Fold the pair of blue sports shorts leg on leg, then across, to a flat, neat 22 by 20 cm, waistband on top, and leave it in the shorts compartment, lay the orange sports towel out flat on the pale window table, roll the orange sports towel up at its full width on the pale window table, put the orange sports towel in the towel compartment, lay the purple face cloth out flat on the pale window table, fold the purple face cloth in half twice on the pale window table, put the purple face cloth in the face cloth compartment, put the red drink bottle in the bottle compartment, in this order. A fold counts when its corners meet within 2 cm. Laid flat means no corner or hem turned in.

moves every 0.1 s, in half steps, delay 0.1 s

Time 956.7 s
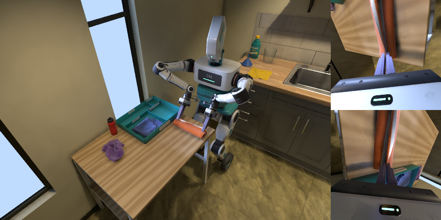C538 R509772561458577452449436442004e477677609 L554772522457577452551564557004e603677497

hold
hold
R500498502500500502512 L500498500500500500512
R500496502498500501522 L500496500500500500522
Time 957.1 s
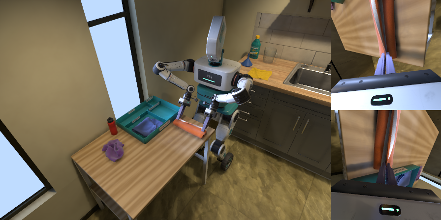C538 R509772561458577453449437442004e477677609 L554772522458577452551564557004e603677497

R499494498 L499494498
R495494495502500500500 L495492495502500499500
R497494495505500497500 L495492495505500497500
R499494498505500495500 L499494498505500495500
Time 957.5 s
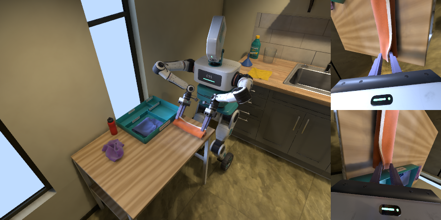C538 R508771561458577453449437442026e477677609 L554771521458578453551563558026e604675496

R505496505508500494500 L505498505508502492500
R511500513512500491500 L511500513512500491500
R514502518515500487500 L514502518515500489500
R516502518516500485500e497478520 L516502520516500485500
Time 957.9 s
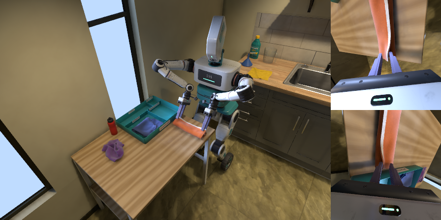C538 R510770562463583459445445437026e476673612 L555770523463583459555555563026e609672496

R518500521516500483500 L518500521516500483500
R518498521516500483500 L518500521518500486500
R518496521518500486500 L518496521518500486500
R518494519518500486500 L518494519516500485500e518478502
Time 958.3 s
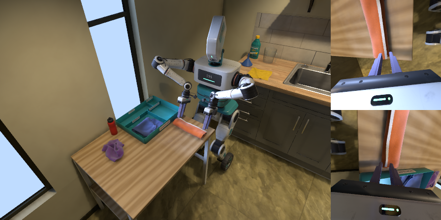C538 R514770567474592470439460431026e475669617 L559771527473592470561540569026e613669496

R515490516515500487500 L515490516516500485500
R511484513513500487500 L511482513515500487500
R508476508513500487500 L506474508513500489500
R503468503513500489500 L503470505513500489500
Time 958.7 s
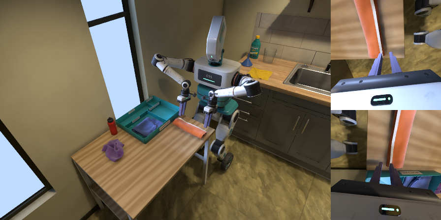C538 R517767570483597481436475427026e475666621 L562767531483597481564525572026e617665496

R498466500512500491500 L498466500513500489500
R495468495510500492500 L495468495510500490500
R497482495507500496500 L497482495
R498494500
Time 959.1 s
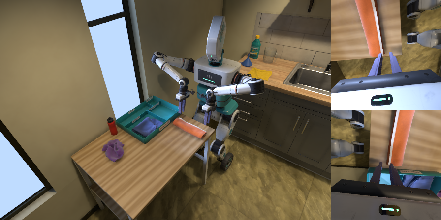C538 R516760570490599489435485426026e475664626 L562760530491599490566514574026e622662496

R500500500500500500500 L500500500
hold
R499502498500500500520 L496500499500500500520
R495502485503500497500e504498491 L483502494502500499500
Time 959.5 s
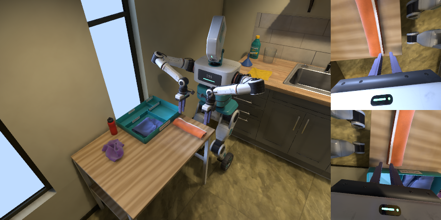C538 R516760570490599490435486426026e475663626 L562760530491599489566514574026e622662496

R493504470505502495540 L467506490505500495540
R492508463505500495500 L460508487505500495529
R492514463503500495539 L461512489505500495524
R492516465503500495500 L465514490507500496500e471512501
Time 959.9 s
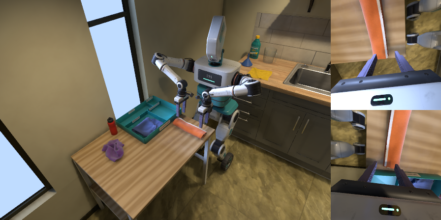C538 R515762563494600493434491425076e475664622 L555761528494600493566509574077e618664496

R494518466505500495514 L466518488507500496514
R493524468506500493500 L468524488505500495500
R495530470506500493506 L472530489505500495506
R496532481505500497500 L481534494505500497500
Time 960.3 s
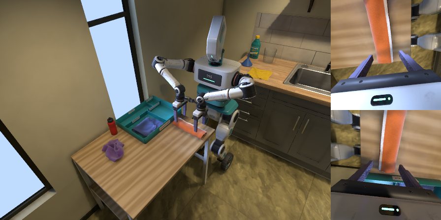C538 R513766556499600498433498425105e476669616 L547766526499600498566502575105e611668496

R498534491502500499500 L493536496
R499536498 L496536499
R498540500 L498538500500500500500
R498542500 L500542500
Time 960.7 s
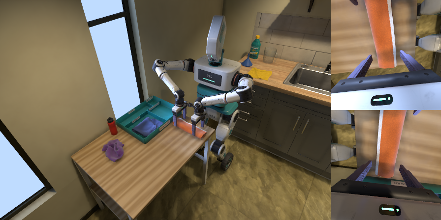C538 R513774554500600500433500425104e476674612 L545774525500600500566500575104e607674496

R500540498 L500540498e487518501
R500526500 L500524500e491508502
Le498498501
L500500500
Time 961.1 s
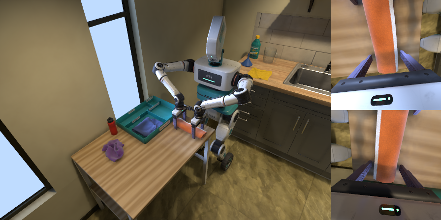C538 R513781554500600500433500425104e476679610 L545781525500600500566500575104e604677496

hold
R500500500500500500488 L500500500500500500488
L502500499
R500498498500500500476 L502500499500500500476
hold
R500496500500498500464 L500498500500500500473
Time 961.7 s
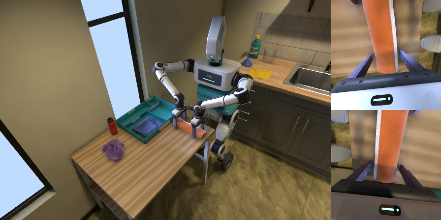C538 R513781554500600500433500425104e476679610 L546781525500600500566500575104e605677496

R500496500 L500496500
R500494500500500500490 L500494500500500500490
R500492500 L500492500
R500490500500500500490 L500490500500500500490
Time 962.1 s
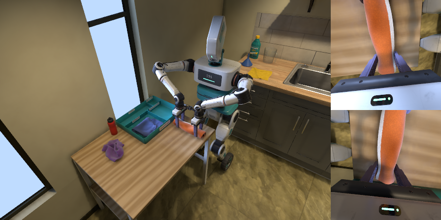C538 R513780554500600500434500425058e476678610 L546780525500600500566500575058e605677496

R500488500 L500488500
R500488502502500500494 L500490500500500500494
R500490502 L500490500
R500492500500500500497 L500490500
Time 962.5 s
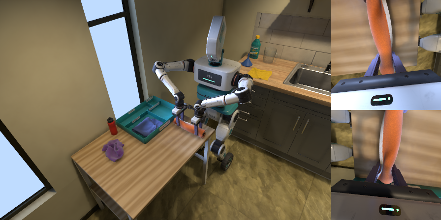C538 R513778554500600500434500425043e476677610 L546778525500600500566500575042e606676496

R500494498
R500496500 L500496500
R500498500
R500500500500500500510 L500500500500500500508
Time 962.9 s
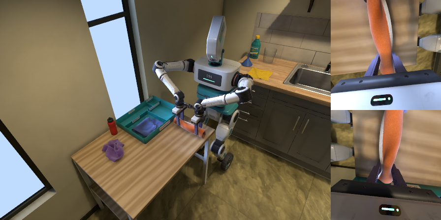C538 R513776554500600500434500425040e476676611 L546777525500600500566500575042e606675496

hold
hold
hold
hold
hold
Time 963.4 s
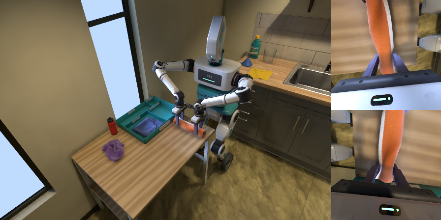C538 R513776554500600500434500425050e476677611 L546777525500600500566500575050e606675496

R500500500500500500510 L500500500500500500510
hold
R500502500500500500510 L500502500500500500510
hold
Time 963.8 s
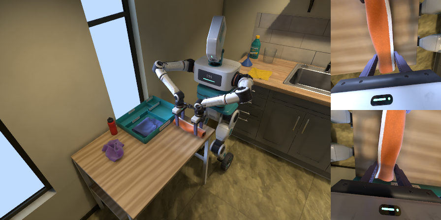C538 R513776554500600500434500425060e476677611 L546777525500600500566500575060e606675496

R500502500500500500510 L500502500500500500510
R500502500 L500502500
R500502500500500500512 L500502500500500500512
hold
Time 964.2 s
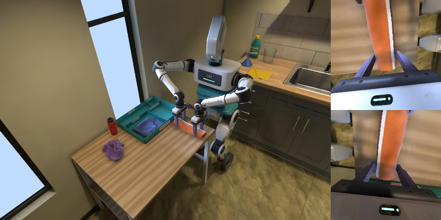C538 R513777554500600500434500425080e476677611 L546777525500600500566500575080e606675496

R500500500500500500512 L500500500500500500512
hold
R500498500 L500498500
R500494500e502490500 L500494500
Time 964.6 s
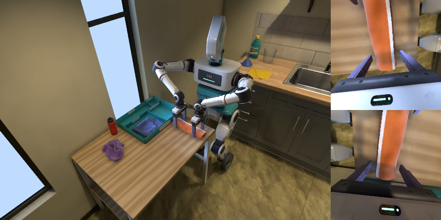C538 R513777554500600500434500425104e476677611 L546777525500600500566500575104e606675496

R500488500 L500488500
R502476500 L500476500
R500464500 L500464500
R500458500 L500458500
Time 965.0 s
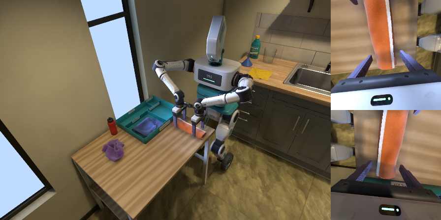C538 R513774554500600500434500425104e476675611 L546774525500600500566500575104e607674496

R500460502 L500460500
R500474500 L500476500
hold
hold
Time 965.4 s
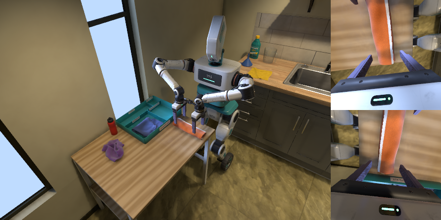C538 R513766554500600500434500425104e476671614 L546766525500600500566500575104e609670496

hold
R514500485500500500503 L516490491500500502491
R527502471500502500505 L535480481498500501483e545480494
R532502468 L544478477498500501500
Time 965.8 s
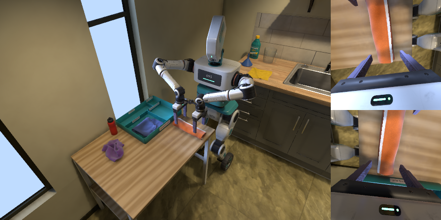C538 R515766552500600500434500425104e477671612 L548765523499600499566501575104e611670496

R530502470500500500506 L543478481498500501474
R526502475 L543478483498500501500
R523504479 L544478486498500501490
R521506478e518498475 L545478490498498501500
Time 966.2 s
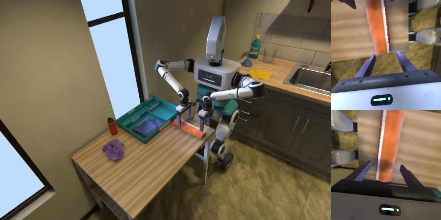C538 R521767545500600501433500425110e482672604 L558760519497600498566504575070e623667494

R519508480 L545478492496498501491
R516510483 L545478492496500501500
R518514486 L546478494498502501492e558492505
R515516487 L548478497498500501500
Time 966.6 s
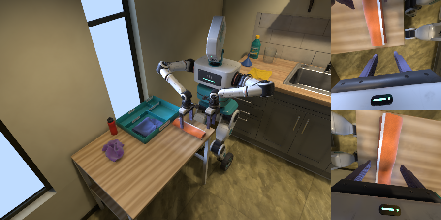C538 R525769541500600501433500425110e485673599 L568755517495600495566507575052e636665494

R511518488 L546478496498500501493
R508524492 L545476494
R508532494 L545476494500500500495
R505542495 L545476494
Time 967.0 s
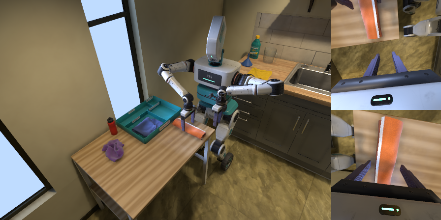C538 R528774539500600501433500425110e487675595 L578749516494600494566509575040e650665496

R503546497 L543478493
R502532499 L526486496
hold
L500500500
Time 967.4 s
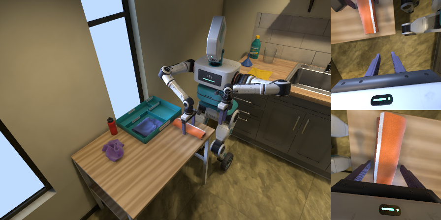C538 R529781538500600501434500425110e488681592 L585746515493600494566509575040e661668498

hold
R500498500498500500497
hold
R500498502500500502500
